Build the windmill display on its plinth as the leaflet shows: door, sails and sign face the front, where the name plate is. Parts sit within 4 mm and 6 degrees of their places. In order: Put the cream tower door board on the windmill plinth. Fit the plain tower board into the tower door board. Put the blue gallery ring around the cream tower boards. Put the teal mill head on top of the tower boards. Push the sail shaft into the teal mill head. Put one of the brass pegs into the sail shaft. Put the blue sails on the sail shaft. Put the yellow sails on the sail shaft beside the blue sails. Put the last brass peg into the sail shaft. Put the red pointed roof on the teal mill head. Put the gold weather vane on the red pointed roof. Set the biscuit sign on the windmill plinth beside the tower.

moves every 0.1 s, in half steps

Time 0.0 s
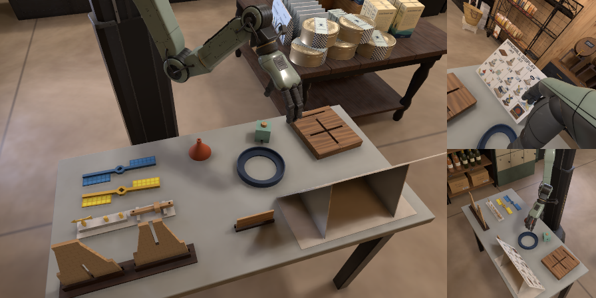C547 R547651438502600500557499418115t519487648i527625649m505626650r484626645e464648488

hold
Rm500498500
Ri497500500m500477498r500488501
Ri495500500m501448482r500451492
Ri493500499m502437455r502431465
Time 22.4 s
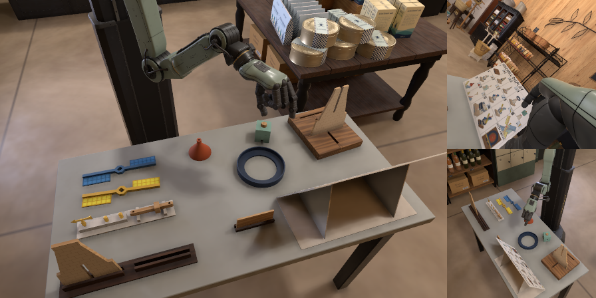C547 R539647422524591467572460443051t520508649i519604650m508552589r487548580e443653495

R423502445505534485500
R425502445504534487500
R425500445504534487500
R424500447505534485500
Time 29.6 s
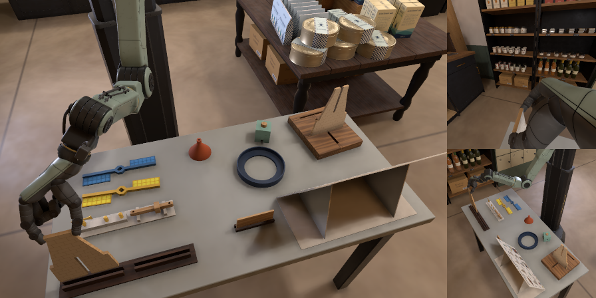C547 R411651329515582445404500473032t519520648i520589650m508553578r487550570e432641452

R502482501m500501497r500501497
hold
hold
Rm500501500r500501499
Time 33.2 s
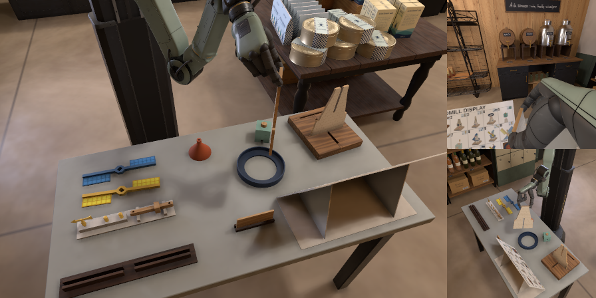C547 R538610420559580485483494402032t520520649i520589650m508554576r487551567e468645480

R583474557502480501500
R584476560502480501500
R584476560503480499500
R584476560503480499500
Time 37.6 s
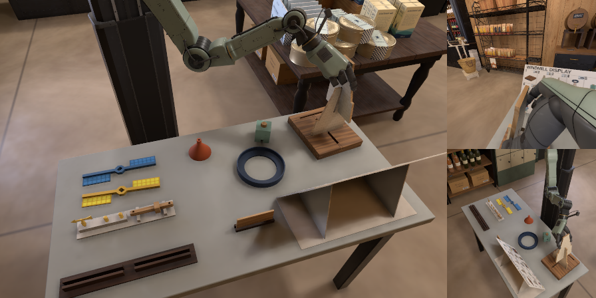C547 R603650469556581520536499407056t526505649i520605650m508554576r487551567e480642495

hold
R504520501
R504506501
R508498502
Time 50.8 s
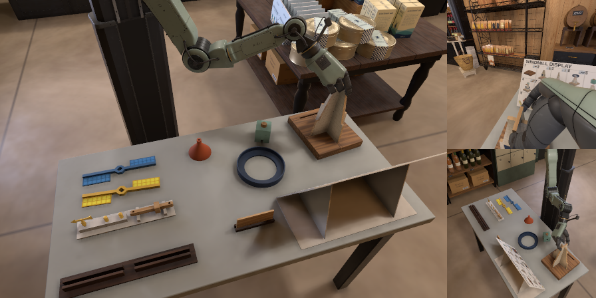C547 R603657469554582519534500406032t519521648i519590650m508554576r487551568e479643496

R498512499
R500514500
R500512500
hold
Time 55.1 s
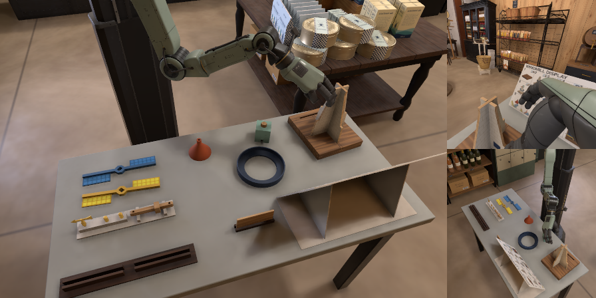C547 R579660458547586518558485420083t519504649i530605650m508605650r487548579e456651494

R417548464480470502500t500511500i500489500m500490500
R417548464480472504500t500511500i500489500m500490500
R416550466482474505500t500510500i500489500m500489500
R418548466482474505500t500510500i500490500m500489500
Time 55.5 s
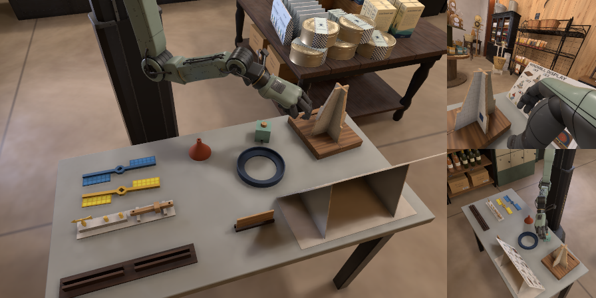C547 R560671450541590515575476438055t519517649i530591650m508592650r487548579e440654498

R418548466480474504500t500510500i500490500m500489500
R416550468480476504500t500510500i500495500m500493500
R414550467480478504500t500510500i500494500m500495500
R416548468480478504500t500500499i500498500
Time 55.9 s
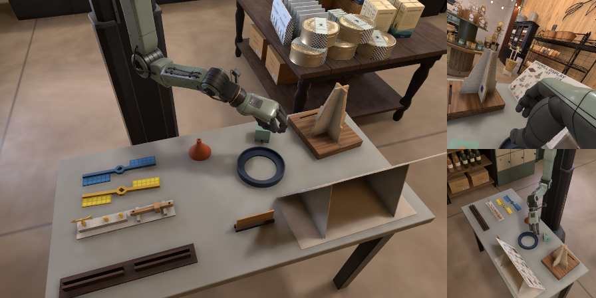C547 R544680443537592509584470455035t519528649i530582650m508581650r487548579e431654504

R416550466480478504500t501506499i500493499m500494499r500500498
R416552466482478505500t500502500i500498500m500498500r500500501
R418552466482480505500t500503501r500500501
R428552469482482503500t500501500i500499500m500499500
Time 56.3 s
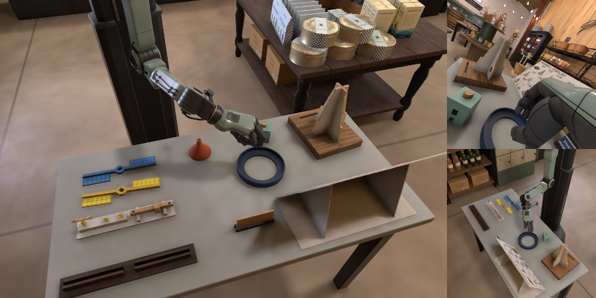C547 R525691435535594501591467474025t520533648i530577650m508577650r487548579e428654509

R439548475484484504500t501508498i500496499m500496498r500500498
R461542484491488503500t500501500i500501500m500501500r500501500
R481536492495492503500m500502501r500500501
R495526496497496503500r500500501
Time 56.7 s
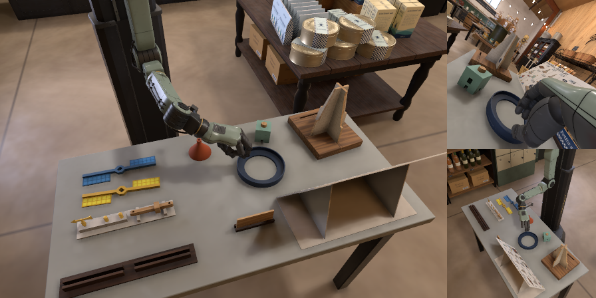C547 R513702430535594496593465488023t520535648i530577650m508577650r487549579e429654509

R500516500
R500508500
R500506500
hold
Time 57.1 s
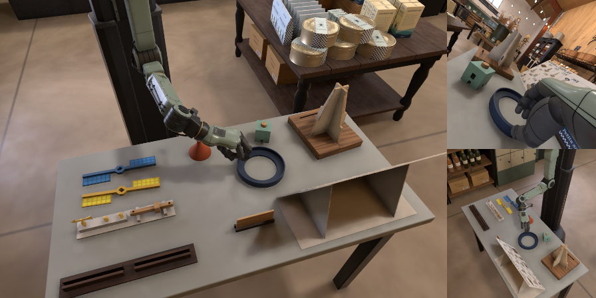C547 R513704430534594496593466489024t520534649i530578650m508578650r487549580e429654509

hold
hold
R500518500
R500536500
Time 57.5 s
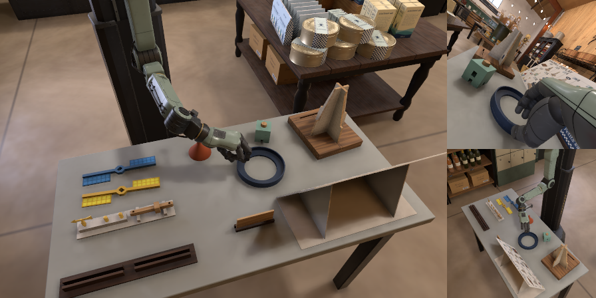C547 R513708430534594496593466489024t520534649i530578650m508578650r487549580e430654509

R500540500
R498534499
R498520499
hold
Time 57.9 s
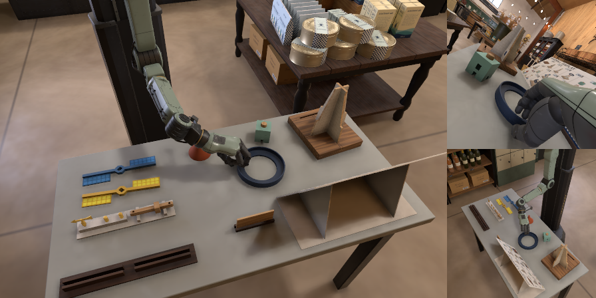C547 R513713430534594496593466489023t520536648i530578650m508578650r487549580e430654508

hold
hold
R501504503t499502501i500497500m500496500
Rt499504500i500495500m500494500
Rt499504500i500495500m500494500
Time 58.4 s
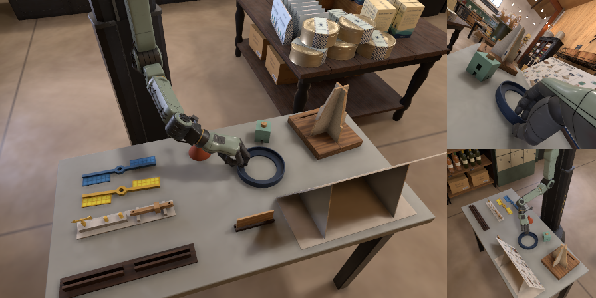C547 R513713430533594496594466489016t519539649i530574650m508573650r487549580e430654508

Rt500505500i500495500m500494500
Ri500495500m500494500
Rt500504500i500495500m500494499
Rt500504500i500494500m500494499
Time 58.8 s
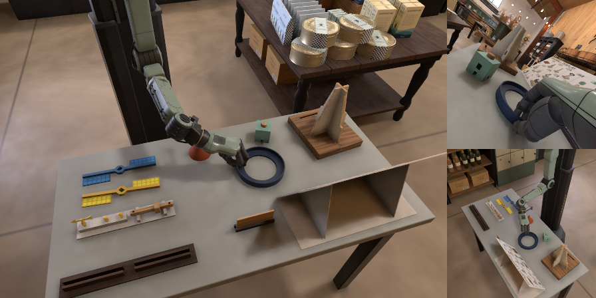C547 R513713430533594496593466489005t520544649i531569650m508567650r487549580e430654508

Rt500504500i500494500m500499500
Rt500501500m500499500
Rt501509497i499496498m499495497r500500498
Rt502519493i498492496m499490495r500500496
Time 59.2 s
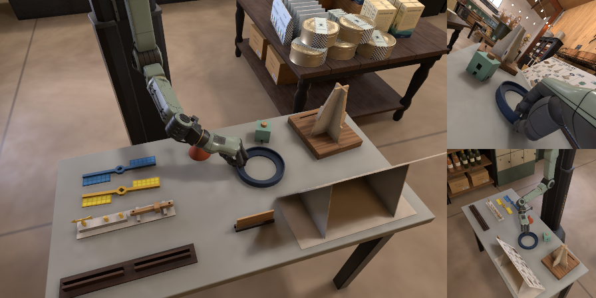C547 R513713430534594496593466489002t519545649i531565651m508566650r487549579e430654508

Rt503526489i497489494m499487493
R500490500r500500496
R500472500t503525490i498488495m498486494r500500497
R500458500r500500497
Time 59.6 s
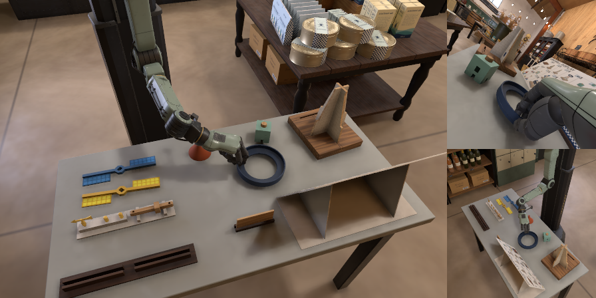C547 R513709430533594496593466489000t520547648i531565650m509565650r487549574e430654508

R500452500m498486493r500501497
R501464498
R501484498r500501497
hold
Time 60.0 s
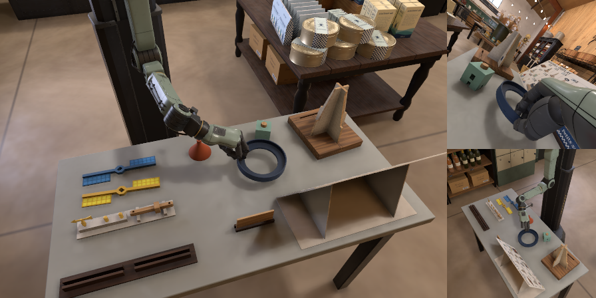C547 R513703430533594496594466489000t520547648i531565650m509565650r487550570e429654509

R500500500r500501497
hold
R509490505
R523474513499502497500
R538456524499504496500
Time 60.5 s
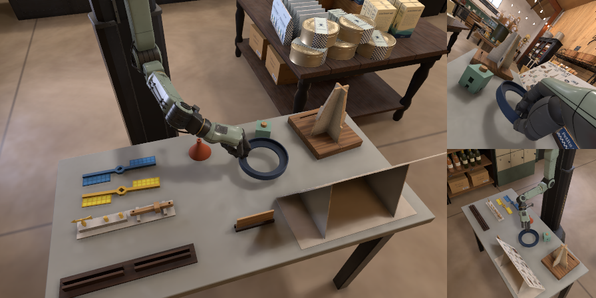C547 R515702431533594496593466489000t520547648i531565650m509565650r487551568e429654510

R553442533502506494500
R558434537502506492500
R559430539502506488500
R559428539502506486500
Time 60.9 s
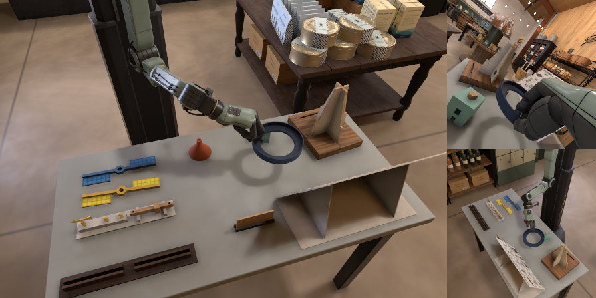C547 R528687439538592494591461483000t520547648i531565650m509565650r487551568e426653511

R559428539503506484500
R557426539503506484500
R557426541502506486500
R558428541502506486500
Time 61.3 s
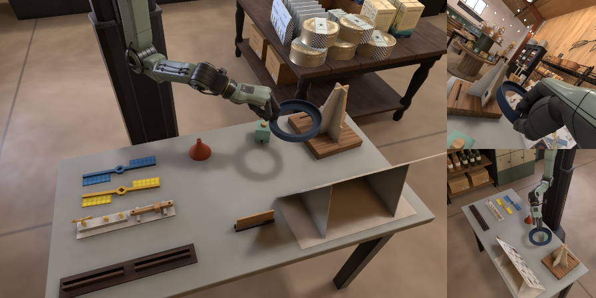C547 R542670448547588494586453478000t520547648i531565650m509565650r487551568e425653509

R560432542501508490500
R562436544500508494500
R567440548499506497500
R574448552499506504500
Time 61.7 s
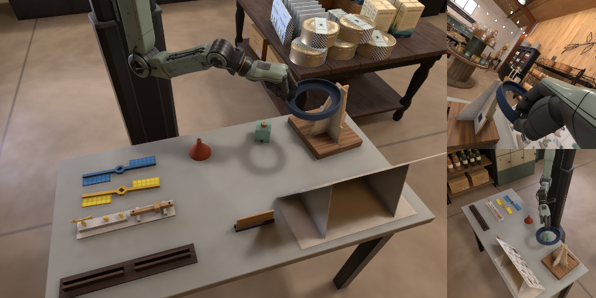C547 R556656458550586491582450473000t520547648i531565650m509564650r487551568e430654503

R578456553498506508500
R582466555496504513500
R585474556495504517500
R581492550495504517500
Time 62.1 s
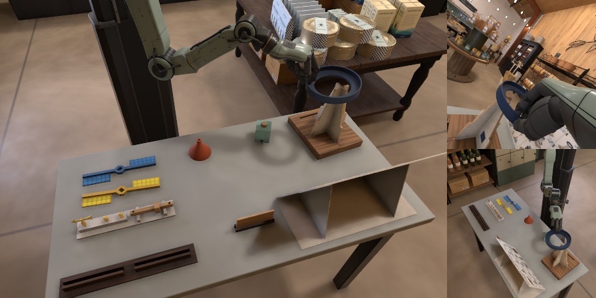C547 R574649470540591486586458471000t520547648i531565650m509564650r487551568e450652498

R568516544495504515500
R546542529497502510500
R519564512
R501578503
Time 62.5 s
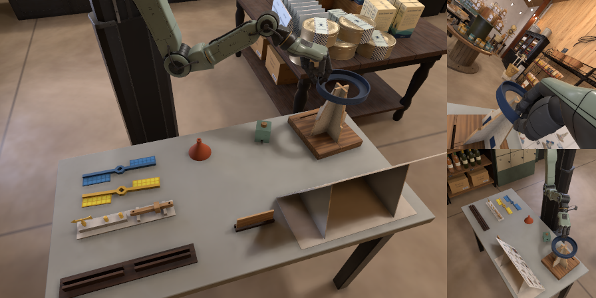C547 R584655477532593483588464470000t520547648i531565650m509564650r487551568e460650499

R494580498
R497566497
R498550499500500500500
R498532499
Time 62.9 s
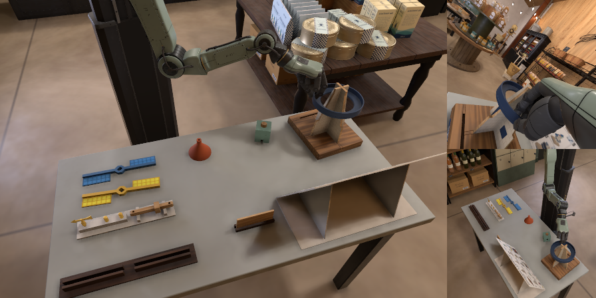C547 R584671477532593483588464470000t520547648i531565650m509564650r487551568e455651500

R498520499
R498512499
R498508499
hold
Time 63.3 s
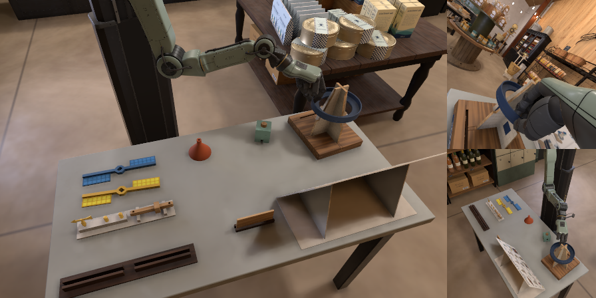C547 R584675477532593483588464470000t520547648i531565650m509565650r487551568e454652500

R500500500i497489496m497486492r500501500
hold
hold
R500516500501500498500
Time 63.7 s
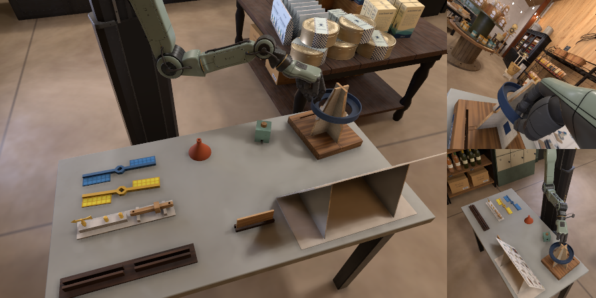C547 R584675477532593483588464470000t520547648i530566650m507564650r487552568e454652500

R500532500503500499500
R500538500
R500534500
R500530500
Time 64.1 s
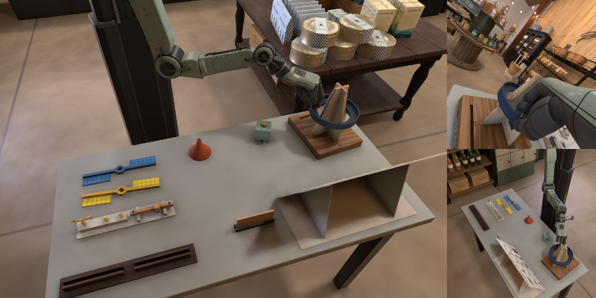C547 R584683477532593484588465469000t520547648i530566650m507564650r487552568e452652500

R500524500
R498516499
hold
hold
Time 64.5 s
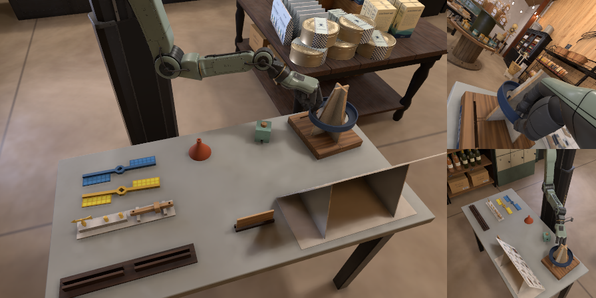C547 R584686477532593484588464470000t519547648i530565650m507564650r487552568e452652500

Rt502524490i498488495
Rt501519493i498491497m500490495
Rt500506498i499497499m500496498
Rt500499500i500501500m500501500
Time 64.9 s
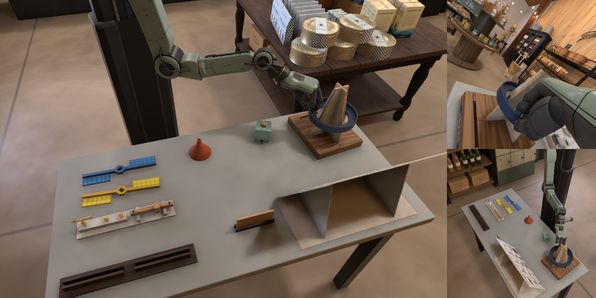C547 R584686477532593484588464469000t519546648i530566650m507565650r487552568e452652500

hold
Ri500501500
Rt500499500i500501500m500500499
Rt500497500i500503500m500503500
Rt500493500i500507500m500508500r500499503
Rt500493500m500508500r500497507
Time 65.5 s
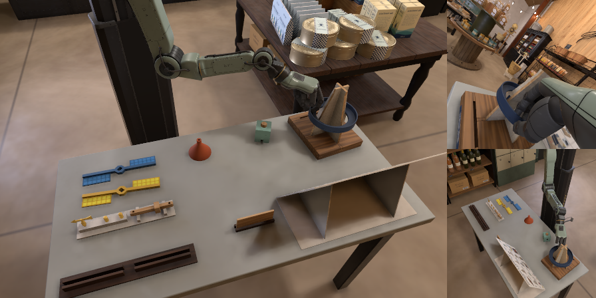C547 R584686477532593484588464469010t519541648i530570650m507570650r487551568e452652500

Rt500496500m501505500r500497508
Rr500499507
Rr500500505
R499496502
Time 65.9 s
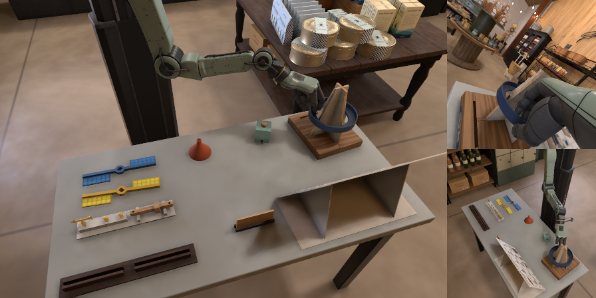C547 R584686477532593484588464469018t519537648i530574650m508575650r487549578e452652500

R492478504
R485458508
R482452509
R486458506
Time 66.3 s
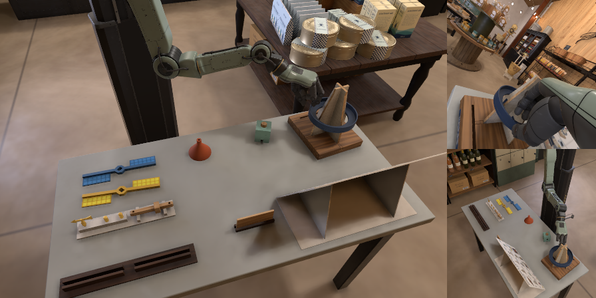C547 R582680478533593484588464469018t519537648i530574650m508575650r487549579e450652500

R493476502
hold
hold
R492500498497492501500t500499500i500502500m500502500
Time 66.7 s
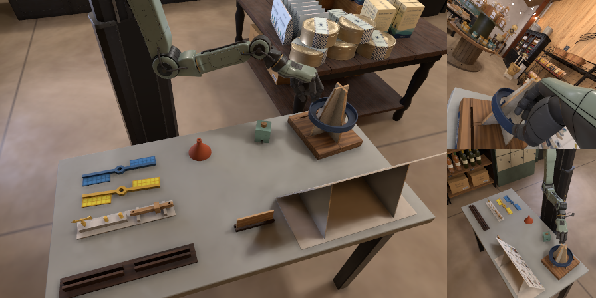C547 R580676478532593484588464469018t519537648i530574650m508575650r487549579e450652500

R480498496495482503500t500495500i500506500m500505500
R471500493492474504500t500492500i500509500m500508500
R466502489491470503500t500490500i500510500m500510500
R462502488491468503500t500489500i500510500m500511500
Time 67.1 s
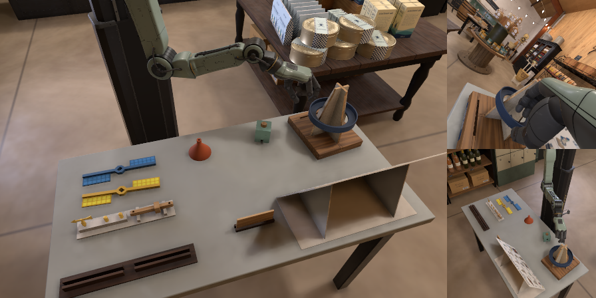C547 R574676477533593485593465488035t519530649i530583650m508583650r487549579e445653500

R462500488491466503500t500489500i500510500m500511500
R464500489491466503500t500489500i500511500m500511500
R463504491490466505500t500489500i500511500m500510500
R465502491490466505500t500489500i500511500m500510500
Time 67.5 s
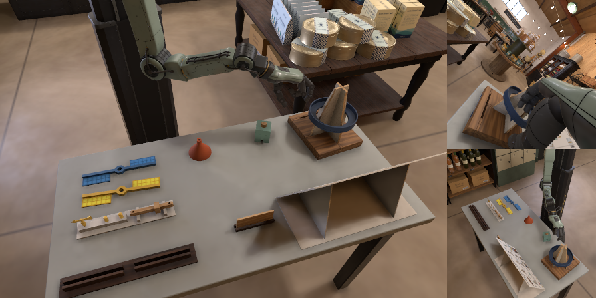C547 R566676475534593486593468516063t519516649i530597650m508597650r487549579e440654500

R468502490490468505500t500491500i500508500m500508500
R468504490490468505500
R469504491490466505500
R471504491490466505500
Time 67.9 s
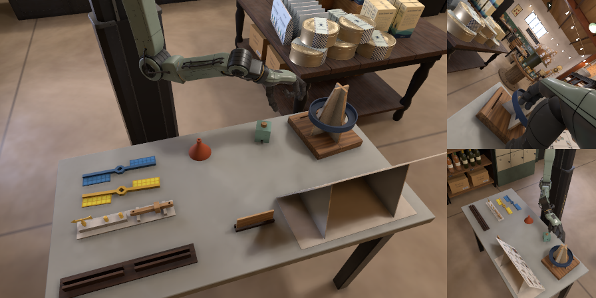C547 R560677473535593487588472538079t519507649i530605650m508605650r487549579e439654499

R473504492490466505500
R473506492490466505500
R473508492490466505500
R475508492490466505500
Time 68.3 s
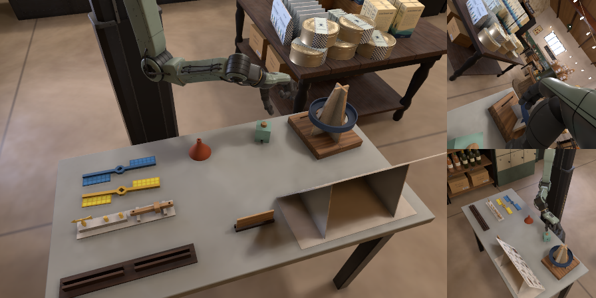C547 R553678471536593489573479565079t519507649i530605650m508605650r487549579e442653496

R477508493489468507500
R477510493489468507500
R477512493491466508500
R477512493490466505500
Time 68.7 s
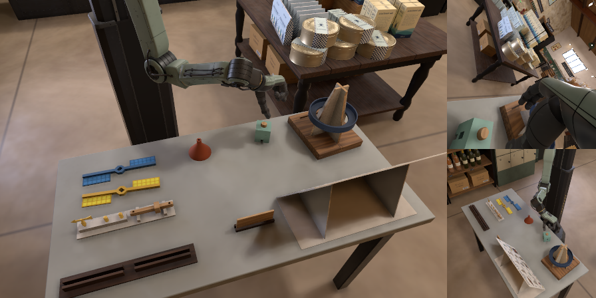C547 R548680470536593491554487583079t519507649i530605650m508605650r487549579e446653493

R477514493490466505500
R477516493490466505500
R479518494490468505500
R483522495492472506500
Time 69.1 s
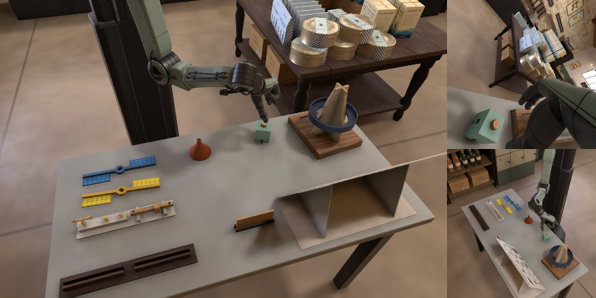C547 R542683469536593493531495595079t519507649i530605650m508605650r487549579e449652490

R487524496492474506500
R490524497494482505500
R494526498497492503500
R498522499
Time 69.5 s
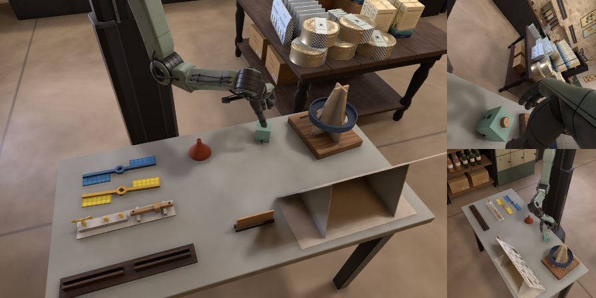C547 R540688468534594494518500598079t519507649i530605650m508605650r487549579e451651489

R499514502
R500510500500500500500
R500506500
R500502500
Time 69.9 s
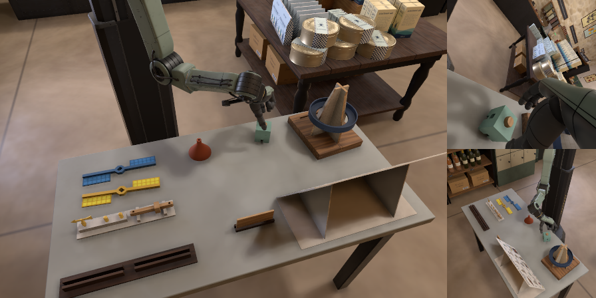C547 R540691468534594494517500598079t519507649i530605650m508605650r487549579e451651489

hold
hold
R500518500
R500536500
R500542500
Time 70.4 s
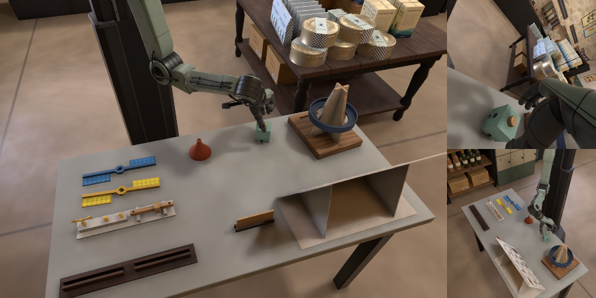C547 R540696468534594494518500598079t519507649i530605650m508605650r487549579e451652489

R500538500
R498536499
R500530500
R500516500
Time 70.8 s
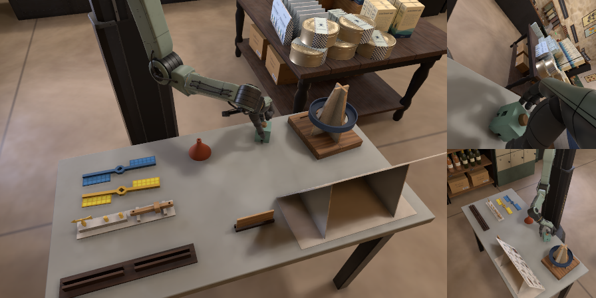C547 R540703468534594494518500598079t519507649i530605650m508605650r487549579e450652490

hold
hold
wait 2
Rt501505500i500498500m500496500
Rt501507500i500497500m500495500
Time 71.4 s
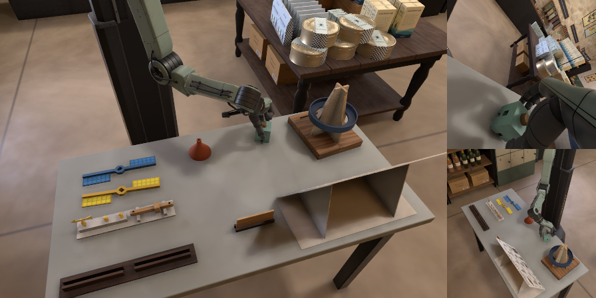C547 R540704468534594494518500598075t519509649i530604650m508603650r487549579e450652490

Rm500495500
Rt500505500i500497500m500495500
Rt500504500i500497500m500495500
Rt500504500i500496500m500495500
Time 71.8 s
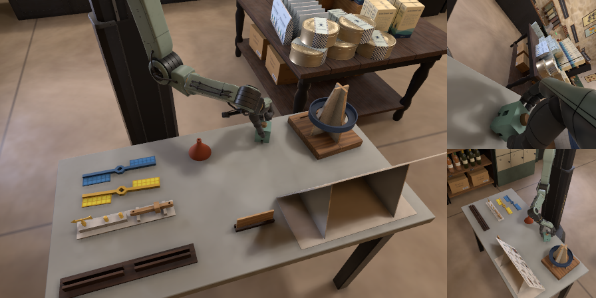C547 R540704468534594494518500598065t520515649i530601650m508597650r487549579e450652490

Rt500504500i500496500m500495500
Ri500496500m500495500
Rt500503500i500495500m500499500
Rt500499500i500495500
